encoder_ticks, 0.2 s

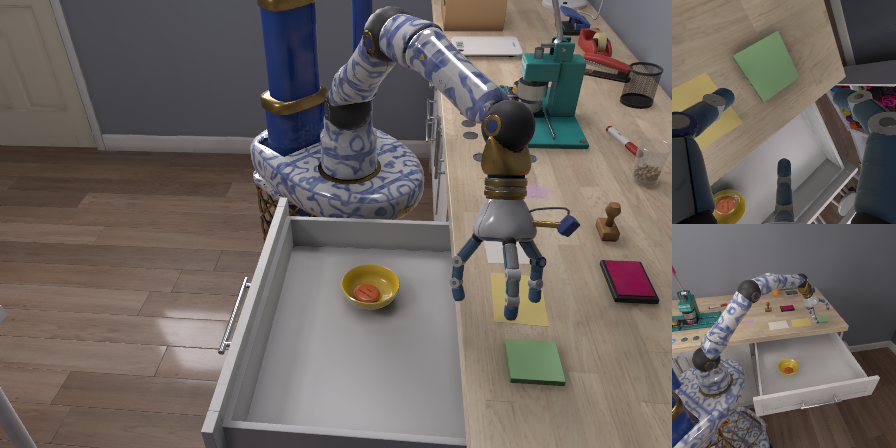R joints 21 39 11 66 -27 52 101, 693 -229 235, 36 -34 -87, -27 -93 25, 113, tips 0 -65 147, 56 32 147, -56 33 147. Torso joints 456. Camera 1035 -788 837, -64 48 -59, 62 78 -4
2289,2490,2174,2794,1745,2640,3195,113,0,-65,147,56,32,147,-56,33,147,456

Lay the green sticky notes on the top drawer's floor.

2256,2576,2161,2654,1733,2673,3191,113,0,-65,147,56,32,147,-56,32,147,456
